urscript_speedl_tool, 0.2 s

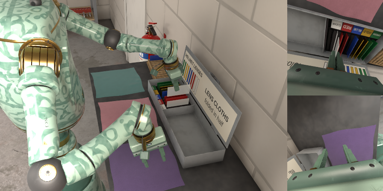R 40 738 644, 26 97 5, -94 26 -22, 50. L 150 738 1068, 25 97 6, -24 0 97, 2. Base. Camera 861, 0 59 81, 100 0 0

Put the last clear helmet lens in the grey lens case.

speedl(in_tool([0.000, 0.000, 0.000, 0.00, 0.00, 0.00]), a=5) # right
rq_move(140) # right
speedl(in_tool([0.015, -0.085, 0.040, 0.00, 0.00, 0.00]), a=5) # left
rq_move(246) # left
set_base([0.000, 0.000, 0.00])
